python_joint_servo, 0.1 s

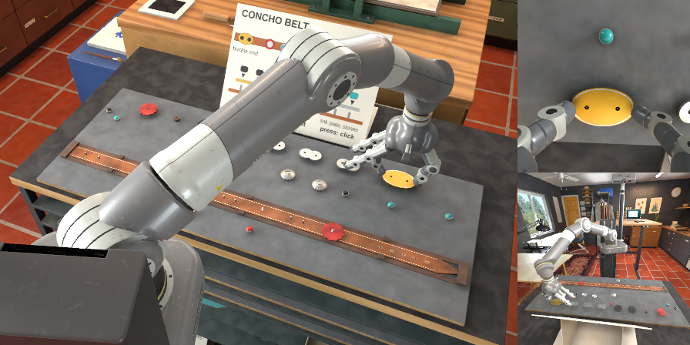R joints 50 63 6 62 -25 66 -133, 546 -518 44, 0 0 -100, 31 95 0, 67, tips 0 -46 176, 30 123 159, 0 44 178, -30 123 159. Torso joints 830. Base. Camera -344 -231 958, 69 5 -73, 7 -100 1
arm.servo_j([0.873, 1.095, 0.111, 1.075, -0.433, 1.143, -2.323])
arm.gripper.move(0.067)
arm.move_thumb(0.000, -0.046, 0.176)
arm.move_index(0.030, 0.123, 0.159)
arm.move_middle(0.000, 0.044, 0.178)
arm.move_ring(-0.030, 0.123, 0.159)
torso.move(0.830)
base.move(0.000, 0.000, 0.000)

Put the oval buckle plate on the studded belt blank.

arm.servo_j([0.873, 1.096, 0.111, 1.075, -0.432, 1.140, -2.323])
arm.gripper.move(0.059)
arm.move_thumb(0.000, -0.042, 0.176)
arm.move_index(0.030, 0.125, 0.157)
arm.move_middle(0.000, 0.040, 0.178)
arm.move_ring(-0.030, 0.125, 0.157)
